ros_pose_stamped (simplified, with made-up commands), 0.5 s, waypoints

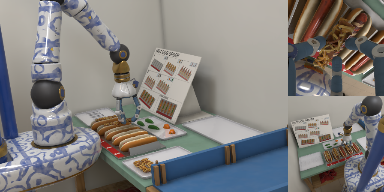R 357 49 91, 0 -1 -100, 8 -100 1, 33, tips 0 -26 147, 20 13 146, -19 13 146. Base. Camera -300 -1544 609, 41 88 -24, 89 -44 -9
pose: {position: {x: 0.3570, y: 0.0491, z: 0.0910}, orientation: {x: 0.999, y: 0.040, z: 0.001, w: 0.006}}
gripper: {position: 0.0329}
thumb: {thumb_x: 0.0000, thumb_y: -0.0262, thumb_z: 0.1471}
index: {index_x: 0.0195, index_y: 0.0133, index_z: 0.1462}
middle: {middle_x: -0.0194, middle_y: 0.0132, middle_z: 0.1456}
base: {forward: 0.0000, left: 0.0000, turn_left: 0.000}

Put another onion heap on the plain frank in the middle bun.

pose: {position: {x: 0.3530, y: 0.0608, z: 0.0917}, orientation: {x: 1.000, y: 0.007, z: 0.000, w: 0.001}}
gripper: {position: 0.0180}
thumb: {thumb_x: 0.0000, thumb_y: -0.0191, thumb_z: 0.1449}
index: {index_x: 0.0154, index_y: 0.0088, index_z: 0.1444}
middle: {middle_x: -0.0155, middle_y: 0.0090, middle_z: 0.1439}
base: {forward: 0.0000, left: 0.0002, turn_left: 0.000}
